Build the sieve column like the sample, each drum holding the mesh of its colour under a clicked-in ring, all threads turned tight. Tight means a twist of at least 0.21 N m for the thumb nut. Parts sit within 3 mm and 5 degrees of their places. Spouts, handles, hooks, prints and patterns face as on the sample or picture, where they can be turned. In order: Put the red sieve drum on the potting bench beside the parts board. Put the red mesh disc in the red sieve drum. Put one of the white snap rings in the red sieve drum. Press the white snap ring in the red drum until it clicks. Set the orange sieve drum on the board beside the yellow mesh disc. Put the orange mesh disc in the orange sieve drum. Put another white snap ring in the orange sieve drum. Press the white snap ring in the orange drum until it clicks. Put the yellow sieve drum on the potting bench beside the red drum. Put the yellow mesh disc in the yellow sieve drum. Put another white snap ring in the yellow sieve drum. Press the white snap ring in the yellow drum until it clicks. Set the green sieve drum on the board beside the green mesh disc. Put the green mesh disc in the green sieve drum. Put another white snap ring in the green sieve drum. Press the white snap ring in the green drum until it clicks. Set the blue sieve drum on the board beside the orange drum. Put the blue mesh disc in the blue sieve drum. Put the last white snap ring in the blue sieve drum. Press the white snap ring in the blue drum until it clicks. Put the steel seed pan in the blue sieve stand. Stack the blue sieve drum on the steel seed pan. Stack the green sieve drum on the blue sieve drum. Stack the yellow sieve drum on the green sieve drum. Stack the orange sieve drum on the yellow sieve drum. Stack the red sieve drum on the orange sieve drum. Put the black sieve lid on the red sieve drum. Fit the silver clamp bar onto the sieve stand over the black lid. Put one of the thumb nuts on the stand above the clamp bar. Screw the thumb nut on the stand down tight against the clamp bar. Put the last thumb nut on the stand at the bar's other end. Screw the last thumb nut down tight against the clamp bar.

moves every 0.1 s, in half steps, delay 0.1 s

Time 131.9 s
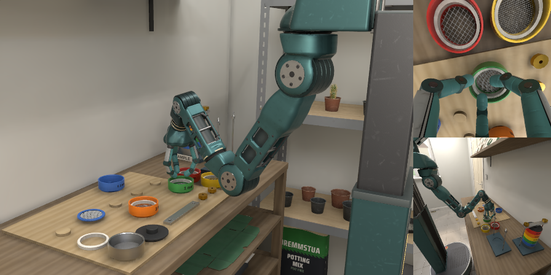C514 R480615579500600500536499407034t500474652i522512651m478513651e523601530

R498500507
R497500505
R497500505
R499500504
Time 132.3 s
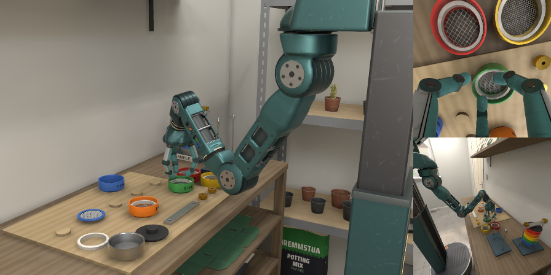C514 R479615581500600500536499407042t500471653i525514652m475515652e522600531

R499500504
R499506502
R500514500
R499518498
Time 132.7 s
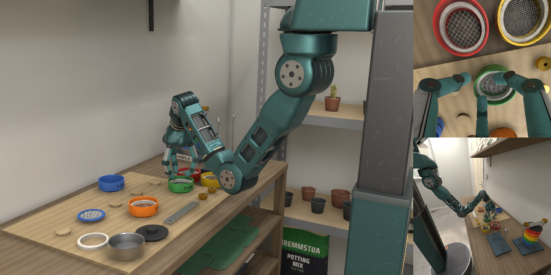C514 R479616582500600500536499407042t500471653i525514652m475515652e522600531

R499518498
R500518500
R502520499
R502526499500500500500
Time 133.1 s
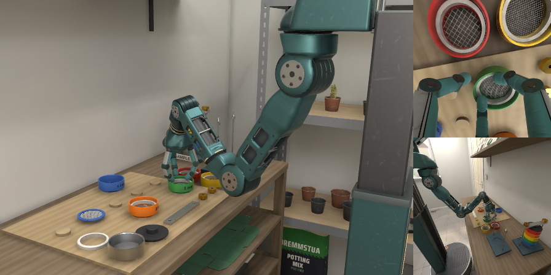C514 R479618581500600500536500407042t500471653i525515652m475515652e524601530

R500532500
R500536500i502501502
R500540500m499500502
R501540502i502501503
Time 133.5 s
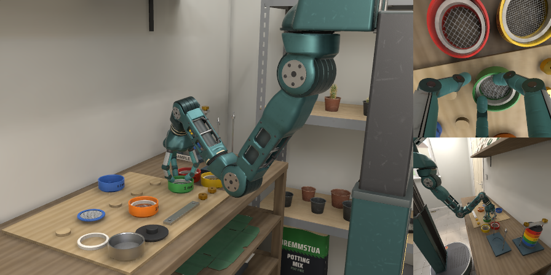C514 R479619581499600501536501407041t500471653i524514650m475514651e524602529

R501538502i503502504m499501503
R501528502m498501504
R500516500i504502505
R500506500
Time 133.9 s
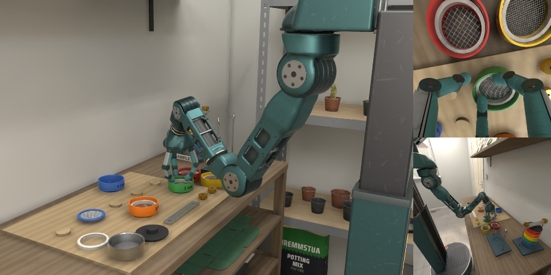C514 R479619581499600500536501407040t500471653i524514651m475514651e524601530

R502496499i505503504
R501488498m497502502
R503482495i505503502
R503478495i501500499m500500499
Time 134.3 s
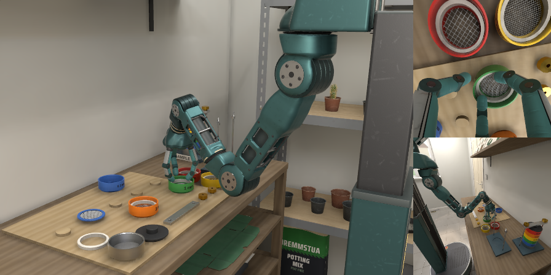C514 R479617581500600500536500407045t500471653i528516655m474515654e523601530

R503480495i498499497
Rm501499498
hold
R500500500
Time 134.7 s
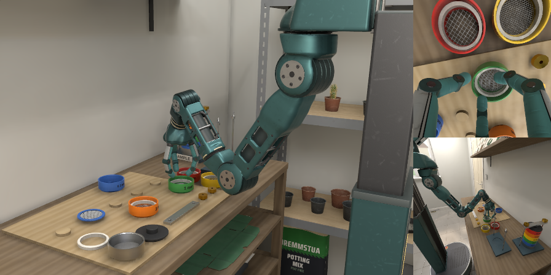C514 R479614580500600500536500407043t500471653i526515653m475515653e522600531

hold
Rt500498500i502501500m498501500
R494498500t500492500i507504500m493504500
R487498500t500487500i511506500m488507500
R479496498500498500500t500483500i514508500m485509500
R472494496t500482500i516509500m484509500
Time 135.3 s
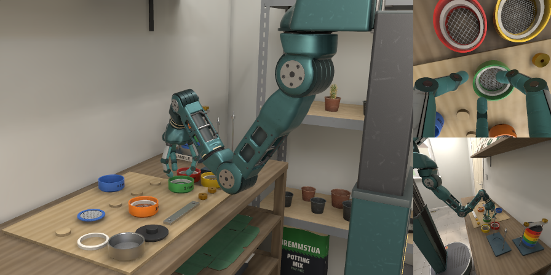C514 R478614580500600500536500407056t500464653i531518653m469518653e521600531

R465494496500496500500
R459494496500492500500
R453494496500490500500
R448494495500490500500
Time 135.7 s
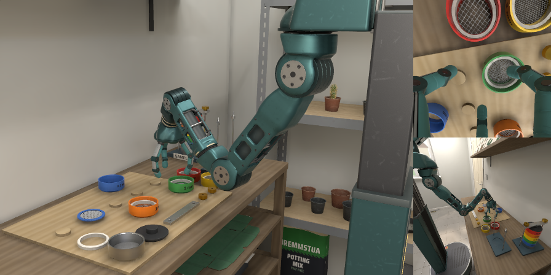C514 R471612580500600500539500408090t500446653i546527653m454526653e517597532

R446494495501488502500
R444496494501486502500
R444496494500486500500
R444496494500486500500
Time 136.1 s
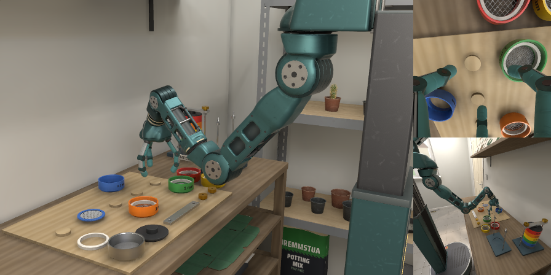C514 R460611578500600500547500412092t500446653i547527653m453527653e511593532

R444500496501486502500
R444502496501486502500
R444500494500486500500
R446502493500486500500
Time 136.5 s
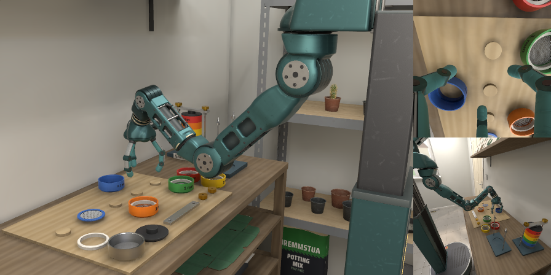C514 R448611578500600500555500417092t500446653i547527653m453527653e505589533

R446504493501486502500
R446504495501488502500
R449502497501490502500
R455502495500492500500
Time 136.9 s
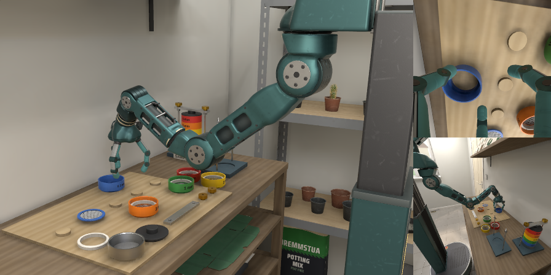C514 R437612576500600500563500423092t500446653i547527653m453527653e499583533

R461502497
R468502497501496502500
R478502496
R485502498
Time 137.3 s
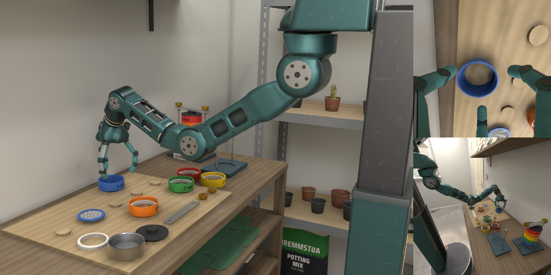C514 R428612576501600500567500425092t500446653i547527653m453527653e494577533

R492500500
hold
R500500500
hold
